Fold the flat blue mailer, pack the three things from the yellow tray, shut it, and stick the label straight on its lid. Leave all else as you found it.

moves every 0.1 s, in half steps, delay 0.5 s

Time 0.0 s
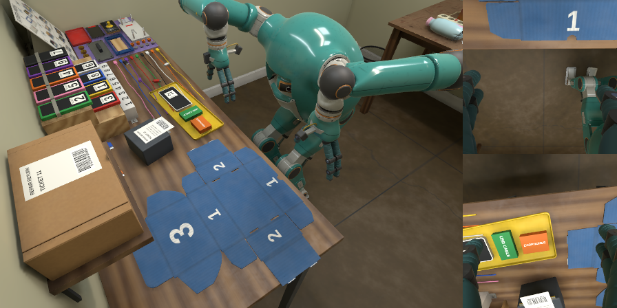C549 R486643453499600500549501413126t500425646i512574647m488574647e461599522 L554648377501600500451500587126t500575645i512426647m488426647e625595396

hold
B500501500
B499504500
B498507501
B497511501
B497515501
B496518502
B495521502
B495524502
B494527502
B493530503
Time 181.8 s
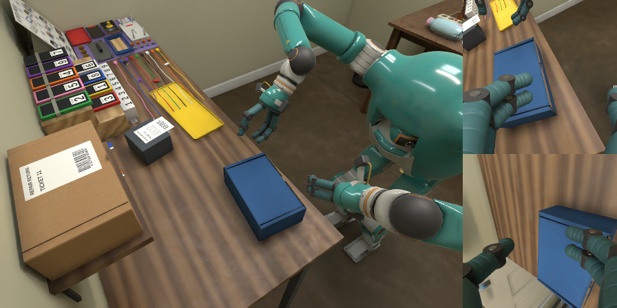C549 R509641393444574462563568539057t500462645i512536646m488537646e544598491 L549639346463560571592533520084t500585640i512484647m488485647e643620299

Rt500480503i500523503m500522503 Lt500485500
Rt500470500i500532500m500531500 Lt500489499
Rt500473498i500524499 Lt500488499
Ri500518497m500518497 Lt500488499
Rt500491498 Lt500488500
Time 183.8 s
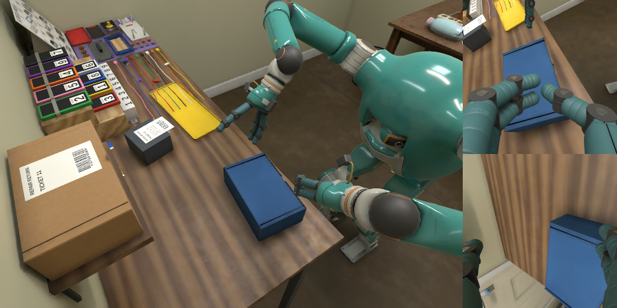C549 R498641394444574463563568538126t500425646i512574647m488574647e533598491 L537639346463560571592533520004t500512644i512491645m488491646e630620299

hold
hold
hold
hold
hold
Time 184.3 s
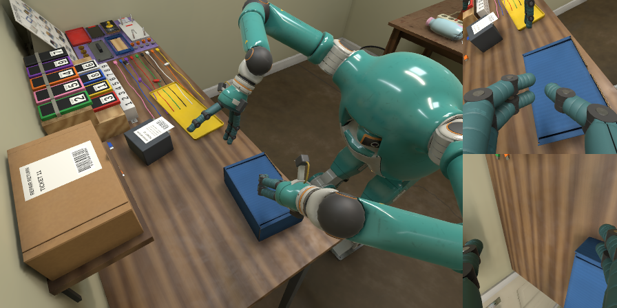C549 R482641395444574463563567538126t500425646i512574647m488574647e518598492 L521639347464560571593533519010t500514645i512487646m488487647e614620299

R480500528494494508500t500507500i500493500m500494500
R457502556486490517500t500512500i500488500m500488500
R450502570485488521500
R453502567486486520500t500509499i500490499m500489499
R451504563488488518500t500507499i500490499m500489499
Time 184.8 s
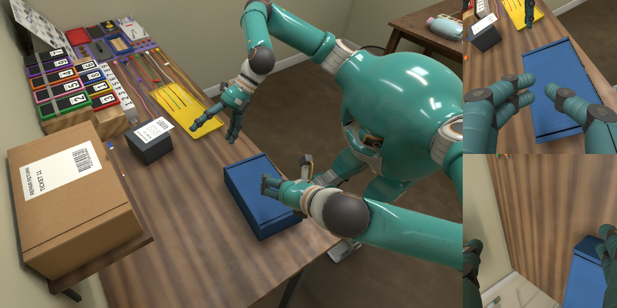C549 R483641395443574463563568538126t500425646i512574647m488574647e519598492 L522639347464560571593533519010t500514645i512487646m488487647e615620299

R448506564487490516500t500506500i500489500m500489500
R448510564490492512500t500506500i500488500m500488500
R447512562492494509500t500507500i500487498m500487496
R445514561494496508500t500508500i500488494m500488493
R445514561494496508500t500508500i500487488m500487486
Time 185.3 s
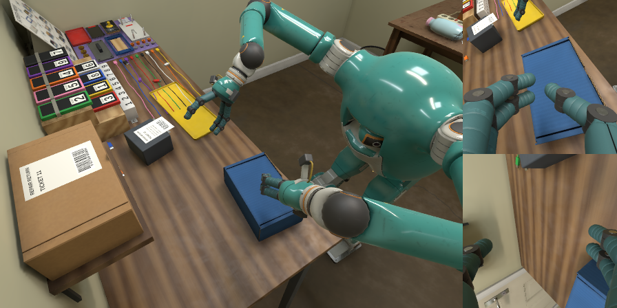C549 R473641408438561451550579536107t500437646i512561647m488561647e522605511 L522639347464560571593533519010t500514645i512487646m488487647e615620299

R446514560495496509500t500509499i500488486m500488487
R448516558495496509500t500509496i500489490m500489491
R455526549495496506500t500509491i500490494m500489496
R464540538495496506500t500510488i500490498m500494499
R480558522496498505500t500512487i500494499m500495499
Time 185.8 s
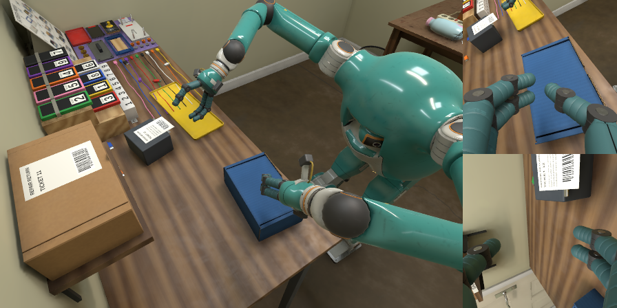C549 R459644424436550442538587532078t500447646i512543645m488542643e529612526 L522639347464560571593533519010t500514645i512487646m488487647e615620299

R495566509497498503500t500510492i500495500m500496500
R502546501t500508496i500498500
Rt500506499
Rt500505500
R500500500t500505500
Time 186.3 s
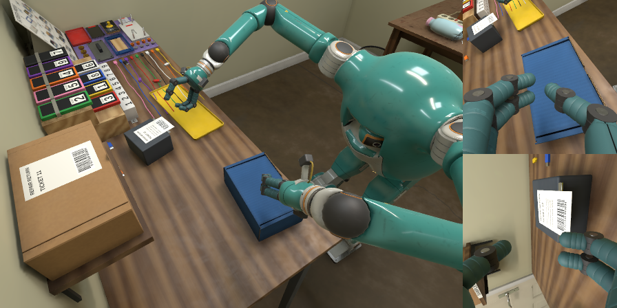C549 R446650438435542437531591529047t500461638i512526631m488525631e533616532 L522639347464560571593533519010t500514645i512487646m488487647e615620299

Rt500506499i500498499m500498499
Rt500501500i500499500m500499500
Rt500503498i500497499m500497499
Rt500499500i500501500m500501500
hold
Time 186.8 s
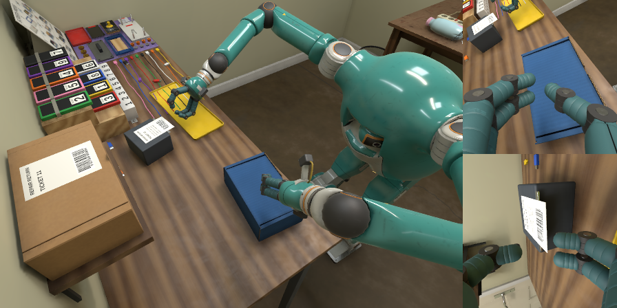C549 R445660439435541436529591528030t500474630i512521631m488521631e532618532 L522639347464560571593533519010t500514645i512487646m488487647e615620299

Rt500499501
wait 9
R488512490e487498484
R474524479500502500500
R470524473
R472522477
R476516478
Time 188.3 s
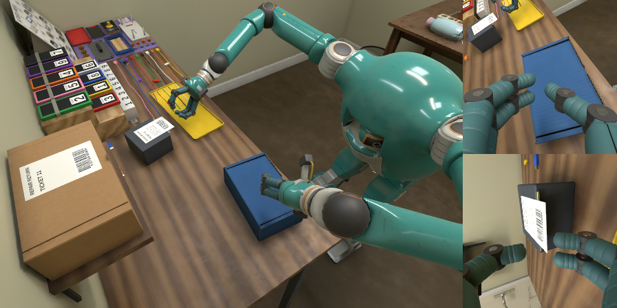C549 R445660439435541436529591528027t500477629i512521630m488521630e532618532 L522639347464560571593533519010t500514645i512487646m488487647e615620299

R478512480
R486508489
R495504496
hold
Rt500505500i500496500m500496500
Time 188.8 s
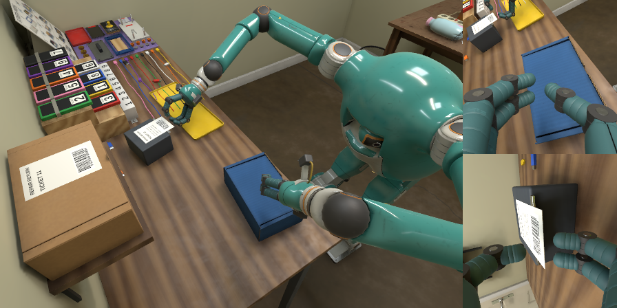C549 R440665435434541437529591528027t500477629i512521630m488521630e526620526 L522639347464560571593533519010t500514645i512487646m488487647e615620299

Rt500506500
Ri500496500m500495500
Rt500503500i500496500m500495500
Rt500502500i500496500m500495500
Rt500502500i500496500m500495500
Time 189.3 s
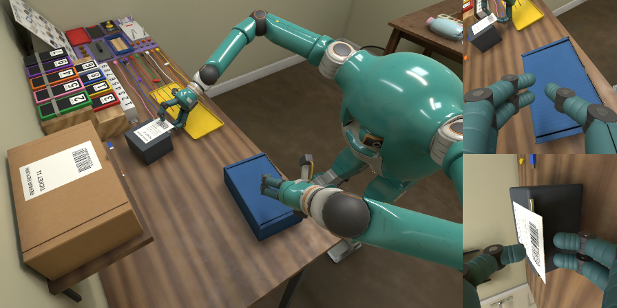C549 R437666432434540437529591528027t500478629i512521630m488521630e523621522 L522639347464560571593533519010t500514645i512487646m488487647e615620299

Rt500503500i500496500m500495500
Rt500503500i500496500m500495500
Rt500504500i500496500m500495500
Rt500504500i500496501m500495501
Rt500504500i500496501m500495501
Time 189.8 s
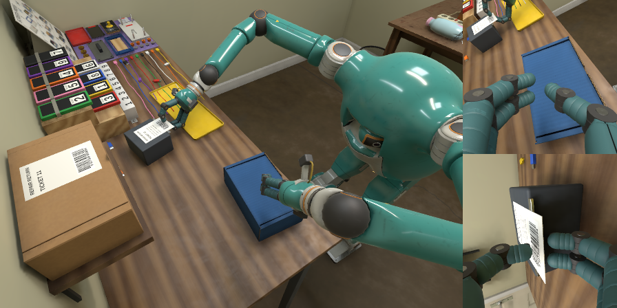C549 R437666432434541437529591528014t500484630i512515630m488514630e523621522 L522639347464560571593533519010t500514645i512487646m488487647e615620299

Rt500504500i500495500m500496500
Rt500502500i500495500
R500500500t500501498i500499499m500498498
Rt500503497i500499498m500496497
hold
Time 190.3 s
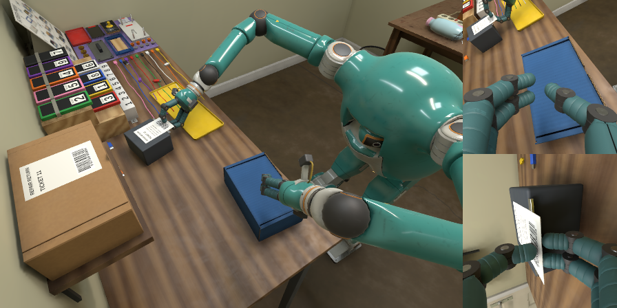C549 R437666432434541437529591528003t500489630i512510631m488507631e523621523 L522639347464560571593533519010t500514645i512487646m488487647e615620299

Rt500505497i500498498m500496498
Rt500504498i500498499
hold
hold
hold
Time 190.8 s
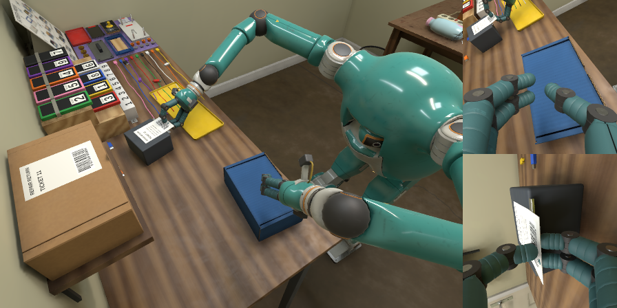C549 R437666432434540437529591528000t500490629i512507630m488506631e524621523 L522639347464560571593533519010t500514645i512487646m488487647e615620299

hold
hold
hold
R508480506497500503500
R513460513495500506500
R517448517492500506500m500496497
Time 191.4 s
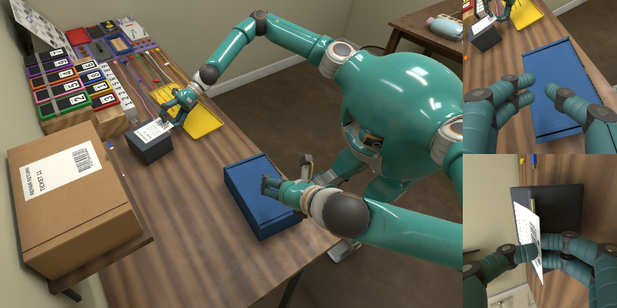C549 R437666432434540437529591528000t500490630i512506630m488506631e523621523 L522639347464560571593533519010t500514645i512487646m488487647e615620299

R519446515492500506500t500503499
R517448514494500508500
R516452513494500508500
R517454511492500506500i500498499
R522460505493500505500
R533470488496502505500
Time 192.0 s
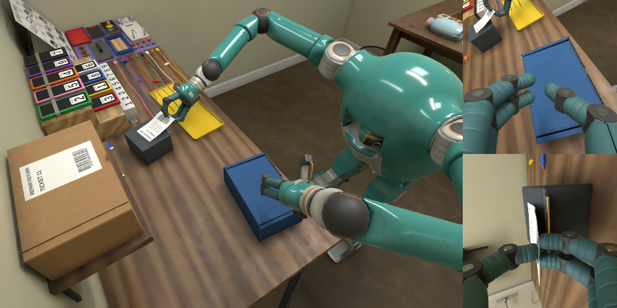C549 R439659434433536436526593525000t500491629i512506630m488504631e527620527 L522639347464560571593533519010t500514645i512487646m488487647e615620299

R545480470497506503500
R556490453499510502500
R564496444500510500500
R569498438500510500500
R566500438500510500500
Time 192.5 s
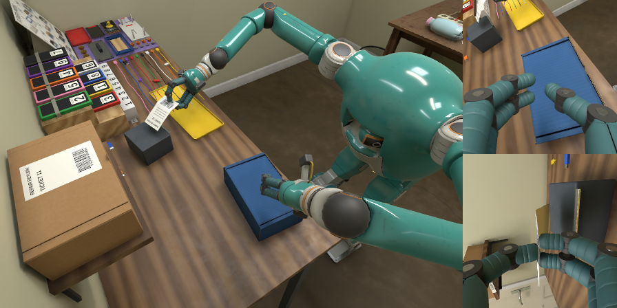C549 R444647437431528434520596519000t500491629i512506630m488504631e532618533 L522639347464560571593533519010t500514645i512487646m488487647e615620299

R566502438500512500500
R566500438500512500500e457504442
R566500438502510501500e456502431
R565502439502510501500
R565504439500510500500
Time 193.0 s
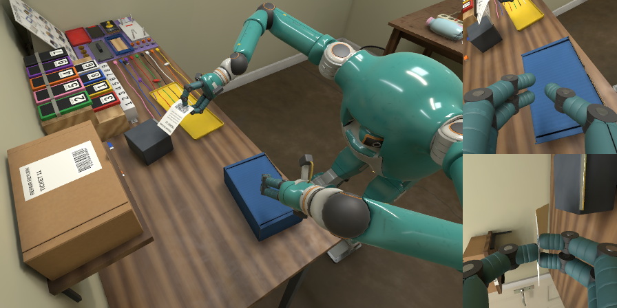C549 R459643425425526439520597516000t500491629i512506630m488504631e530619530 L522639347464560571593533519010t500514645i512487646m488487647e615620299

R566502438500508500500
R566504438500508500500
R565504439500508500500
R565504439500506500500e483500388
R565504439500506500500
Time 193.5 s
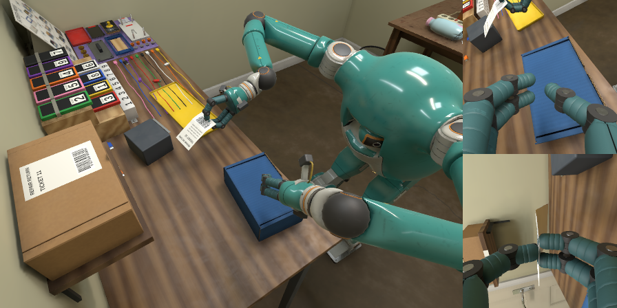C549 R477644408419526447521597514000t500491629i512506630m488504631e518621514 L522639347464560571593533519010t500514645i512487646m488487647e615620299

R565504439
R563508438501504498500
R563506438500506500500
R566504438500506500500
R566504438500504500500
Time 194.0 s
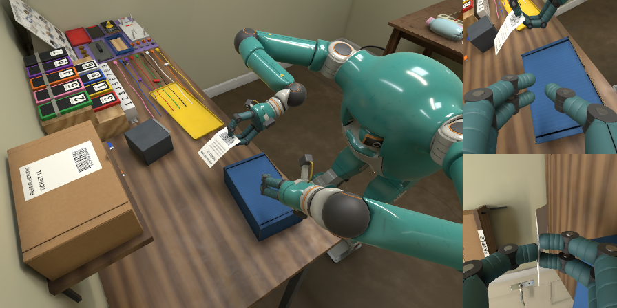C549 R495645391416526452522597512000t500491629i512506630m488504631e510623486 L522639347464560571593533519010t500514645i512487646m488487647e615619299

R562506442500504500500e539488405
R539504465
hold
hold
hold
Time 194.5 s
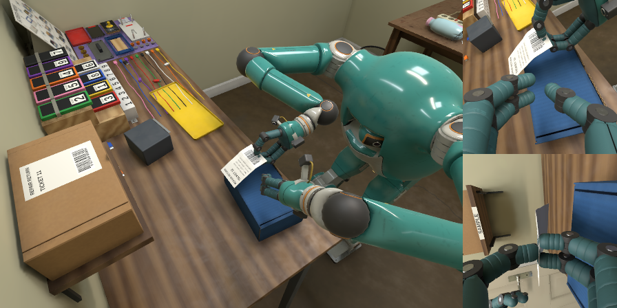C549 R511646376414526456523597511000t500491629i512506630m488504631e513625455 L522639347464560571593533519010t500514645i512487646m488487647e615619299

hold
hold
R504514501e505492494
R507526504501500498500e506484492 L497502503498500499500
R509528505505500491500 L488514511493500496500
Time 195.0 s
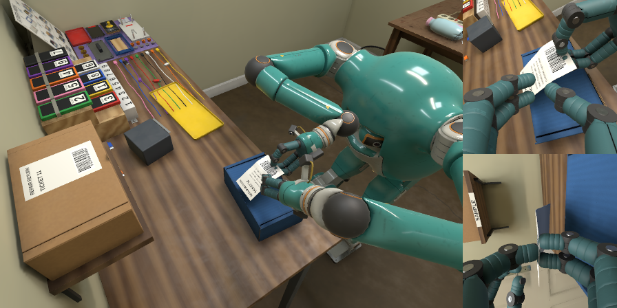C549 R522647367413526458523597511000t500491629i512506630m488504631e518623442 L522639347464560571593533519010t500514645i512487646m488487647e615619299

R506522505508500484500 L477528522485502493500
R505520504512500476500 L471536526482502490500
R503514503514500470500 L473538527484502492500
R506512502515500469500 L476540527487502494500
R506514502515500469500e515410517 L479542526488502496500e481502510
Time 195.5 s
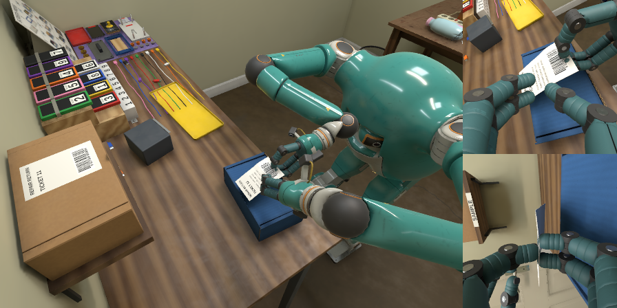C549 R523649367413526458523597511000t500491629i512506630m488504631e519622442 L522639347464561571593533519010t500514645i512487646m488487647e615619299

R505514504515500469500e515410517 L484546526
R503508505513502472500e500468518 L491546524
R502512501509500479500e495504509 L495548519
Re499498504 L496538515
L500534510
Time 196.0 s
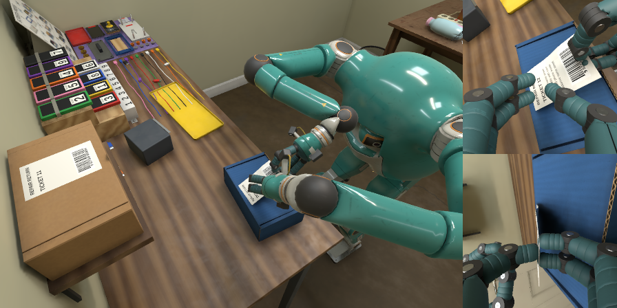C549 R525655368421549462544587521000t500491629i512506630m488504631e518623444 L515648353470572563595529513010t500514645i512487646m488487647e605619304

R503500500 L502526504
L500516500
L500516500t500502501
hold
Lt500503501
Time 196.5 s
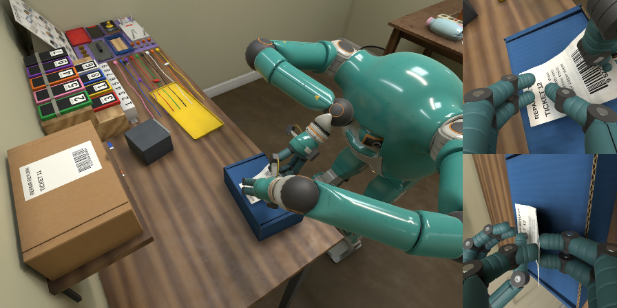C549 R525658369433567468561574528000t500492629i512506630m488504631e519612447 L513659359471574560595528511010t500514645i512487646m488487647e601623305

Rt500502499
Rt500501500i500499500m500499499 Lt500504501
R502498501t500499500i500501500m500501500 L500516500
R503496503t500498500i500502500m500502500 Lt500504502m500499501
R503496503t500496500i500504500m500504500 Lt500504502
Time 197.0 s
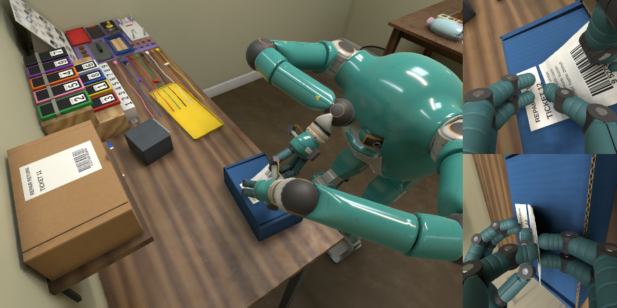C549 R526658368433567468561574529000t500491629i512506630m488505631e519612447 L513662360470574561595529512009t500513645i512487646m488487646e601624305

R503494503t500495500i500505500m500505499
R504494501t500490501i500511500m500513498 Lt500505502m500499502
R509494505t500493500i500512499m500513496
R515494507t500495500i500510499m500511495
R516494508i500507498 Lt500505502
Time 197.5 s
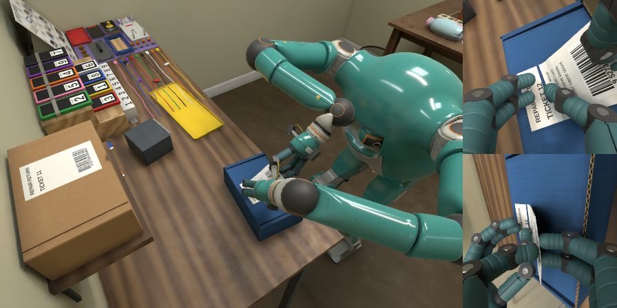C549 R526658369433567468561574529000t500490629i512507630m488507632e519612447 L512662360470574561595529512009t500513645i512487646m488487646e601624305

R516496508i500502498m500501499 Lm500497501
R512500504i500498500m500497501
R512500504i500496501m500496502
R516496508e508482496 Lm500496501
R520494511e514464499
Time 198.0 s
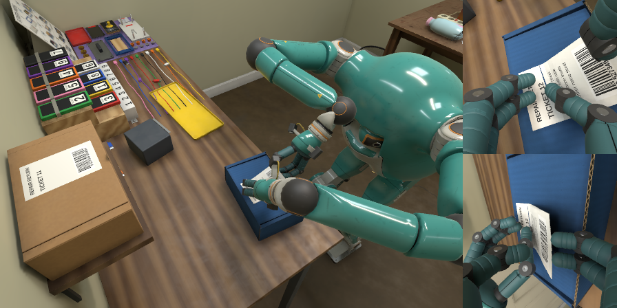C549 R527657369433567468561574528022t500481630i512520632m488521630e519611447 L513662360471574561595529511010t500514645i512487646m488488647e601624305

R521492512
R520494511m500499500
R513498506
Lm500498501
Lt500505503
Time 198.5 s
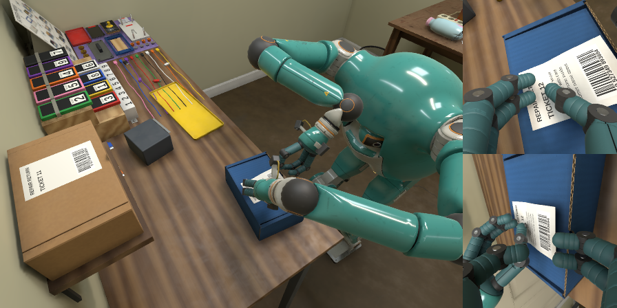C549 R532656372433567468560574528022t500480630i512520631m488520631e520609446 L513662360471574561595528512010t500514645i512487646m488488646e601624305

hold
Lm500499501
hold
R497502497 Lt500506502
Lm500501500
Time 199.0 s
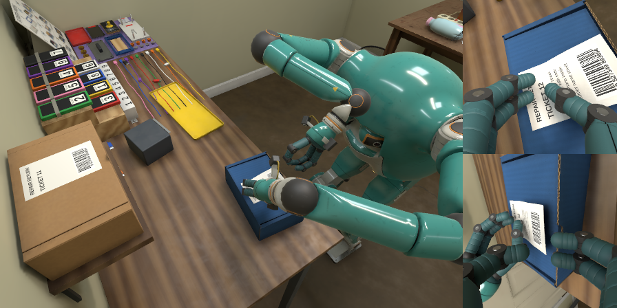C549 R537654374433567468560574528021t500481630i512519631m488519631e522605445 L513662360471574561595528512011t500514645i512487646m488486647e601624305

R496502499 Lm500501499
Lt500506502
Lm500501499
hold
R486492517 L497506497
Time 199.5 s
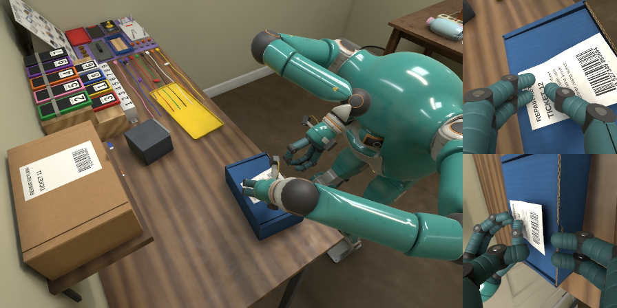C549 R537654374433567468560574528021t500481630i512519631m488519631e522605445 L513662360471574561595528512011t500514646i512487646m488485648e601624305

R464474548 L498486499t500507502
R443464573 L516474508498502499500
R437466580 L547472528499504502500t500501500e527476489
R434472578 L564484539499504502500t500496498e544478481
R429480574 L562498535500502500500t500495498e540486483
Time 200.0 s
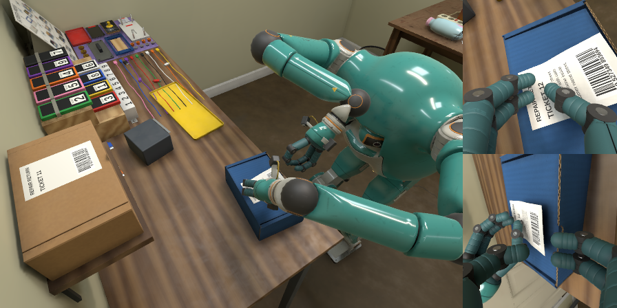C549 R536654374433567468560574529021t500481630i512519631m488519631e522605445 L513662360471574561595528512010t500514646i512487646m488486647e601624305

R425484573 L542510524
R424486575 L517522511
R442488559 L502530501t500499500
R473496527 L497534500
R495498503 L498526499
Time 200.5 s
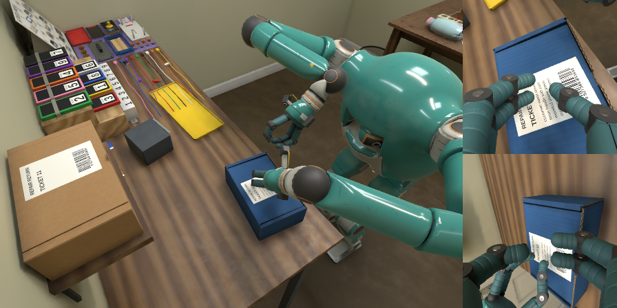C549 R522647391433567468561574529021t500481630i512519631m488519631e516603470 L521658365472574561596528509015t500519647i512487646m488486647e606620303

R500500497 L500518497
Lm500501500
hold
Lt500502501m500502500
hold
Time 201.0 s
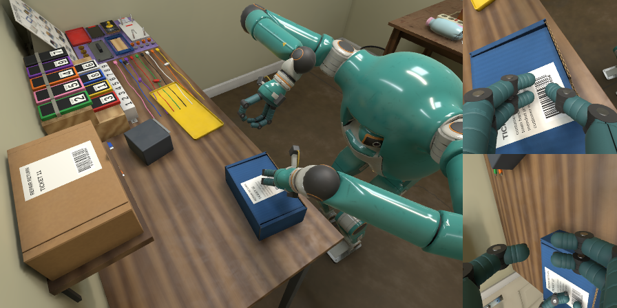C549 R506643407433567468561574529021t500481630i512519631m488519631e516606495 L526663368472574561596528509010t500514645i512487646m488486647e610621301

Lt500503501
L499498494t500513501i500491500m500492500
L502466491t500524501i500483500m500482500
L516440477t500536499i500475500m500473499
L538438453t500527499i500474500m500474500e547476487
L553454432t500514499m500483500e568482480
L559462421t500503500e575486481
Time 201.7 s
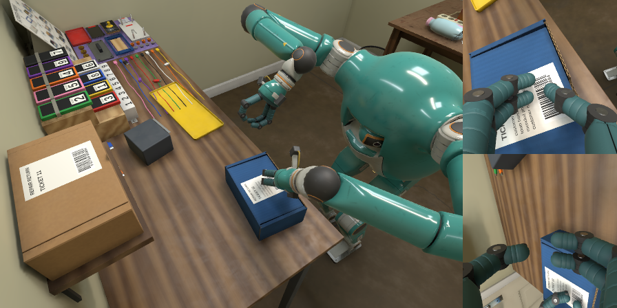C549 R507643407433567468561574529021t500481630i512519631m488519631e516606495 L526663368472574561595528509010t500513645i512487646m488486647e610622301

L561466418e578490483
L561466418t500499501e571492488
L561468418e568492493
Re503494500 L562468421t500499500
L548474438
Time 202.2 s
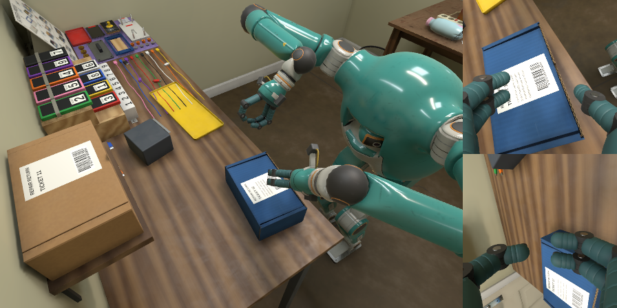C549 R507643407433567468561574529021t500481630i512519631m488519631e516606495 L535650356472574561596528509074t500548645i512457647m488456647e619617299

L524486471
hold
L497502500
hold
hold
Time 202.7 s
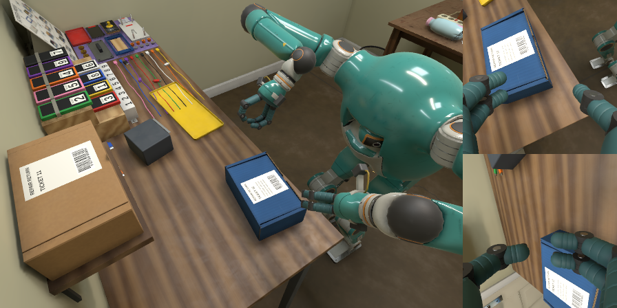C549 R506643407433567468561574529021t500481630i512519631m488519631e516606495 L551641335472574561595528510075t500547646i512455647m488455647e638615296

hold
L502500501
hold
hold
hold
hold
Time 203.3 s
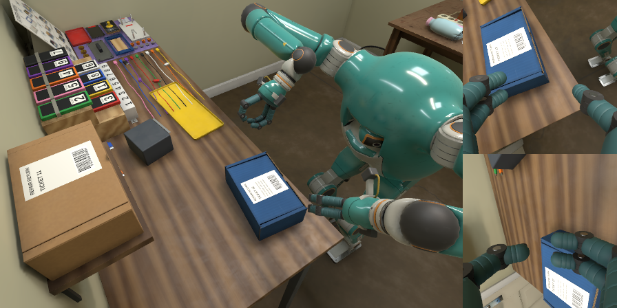C549 R506643407433567468561574529021t500481630i512519631m488519631e516605495 L553640333473574561596528509074t500546645i512455647m488455647e641614296

hold
hold
hold
hold
hold
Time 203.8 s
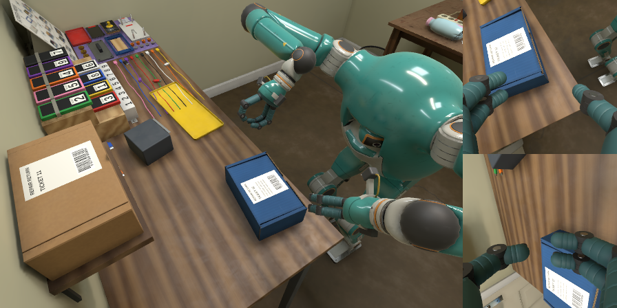C549 R506643407433567468561574529021t500481630i512519631m488519631e516605495 L553640333473574561596528509074t500546645i512455647m488455647e641614296

hold
hold
hold
hold
hold
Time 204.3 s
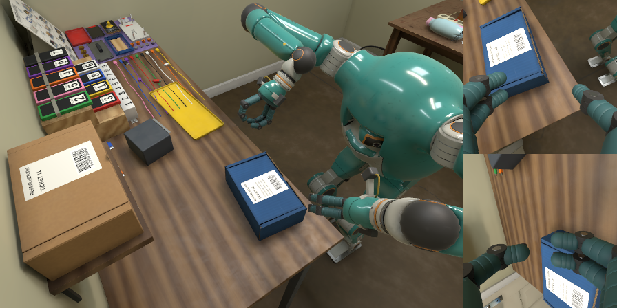C549 R506643407433567468561574529021t500481630i512519631m488519631e516605495 L553640333473574561596528509074t500546645i512455647m488455647e641614296

done
